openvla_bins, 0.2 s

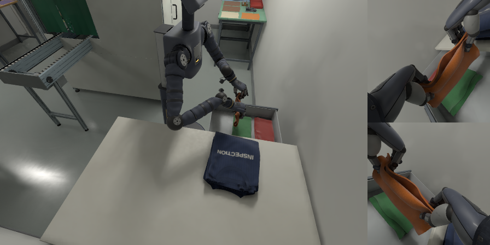R 369 -52 1168, 26 62 74, 96 -21 -16, 4, tips 23 31 126, 21 52 126, 2 47 126, -12 44 120, -27 49 109. L 407 -176 1279, 20 75 63, -77 -28 58, 5, tips 11 -31 125, 22 -50 126, 1 -52 126, -12 -46 121, -28 -87 110. Base. Camera 1767, -1 -66 -75

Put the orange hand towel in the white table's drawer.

121 139 143 128 127 131 0 128 128 128 128 128 128 128 128 128 128 128 128 128 128 128 121 139 143 130 126 129 0 128 128 128 128 128 128 128 128 128 128 128 128 128 128 128 128 128 128
